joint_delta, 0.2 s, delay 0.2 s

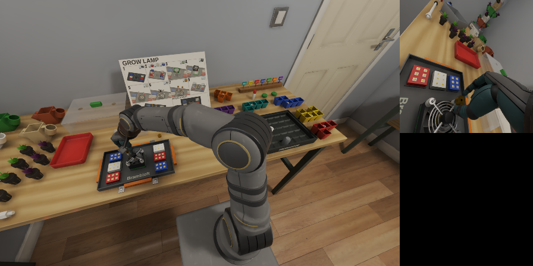R joints 2 16 45 100 -5 33 -11, 424 326 74, 0 0 -100, 61 80 -1, 15, tips 13 20 105, 13 59 105, 5 36 63. Torso joints 397. Base. Camera 16 138 548, 65 -18 -74, -26 -96 0

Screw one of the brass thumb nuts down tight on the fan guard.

R512492506485513523487499t500500500i500501500m500500499 B500500500
